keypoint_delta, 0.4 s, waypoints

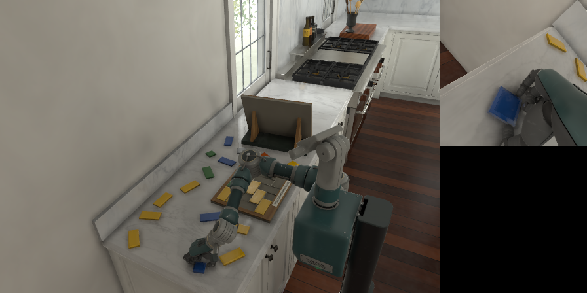R -149 1111 833, 0 100 0, -98 0 20, 33, tips 15 14 109, 15 80 110, 6 43 74, -10 40 66, -21 39 60. Base. Camera 1110, -4 55 83, 100 6 0

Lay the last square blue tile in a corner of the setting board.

R499503500494500503510500499t501505498i501495498m500500500r500500500l500500500 B500500500
